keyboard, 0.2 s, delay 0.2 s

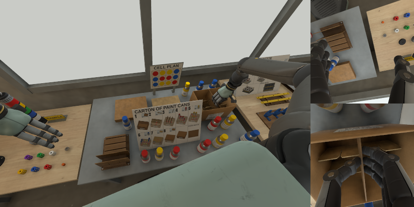R 440 655 511, -14 99 -3, -97 -14 -17, 0, tips 0 -10 144, 23 6 147, 0 7 146, -23 7 146. L -450 428 173, 0 100 -1, -98 1 18, 126, tips 0 76 145, 23 -74 147, 0 -74 147, -23 -74 147. Base. Camera 803, 0 79 61, 100 0 0

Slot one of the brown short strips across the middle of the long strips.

R> a2 f5 index 0 -1 -1 ring 0 -1 0
